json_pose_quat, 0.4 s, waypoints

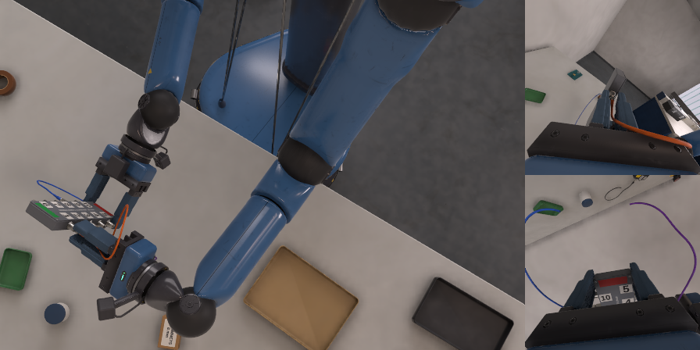R 589 -18 276, 97 14 -21, -10 98 19, 60. L 618 18 418, 10 -98 -18, -86 -17 49, 14. Base. Camera 461 270 1326, -11 -9 -99, -62 78 0
{"right": {"position": [0.589, -0.018, 0.276], "rotation": [0.621, 0.020, 0.776, 0.104], "gripper": 0.060}, "left": {"position": [0.618, 0.018, 0.418], "rotation": [0.537, 0.683, -0.353, 0.347], "gripper": 0.014}, "base": [0.000, 0.000, 0.000]}

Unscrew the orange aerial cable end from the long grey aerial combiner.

{"right": {"position": [0.588, -0.019, 0.277], "rotation": [0.623, 0.019, 0.775, 0.103], "gripper": 0.050}, "left": {"rotation": [0.325, 0.452, -0.620, 0.553]}}
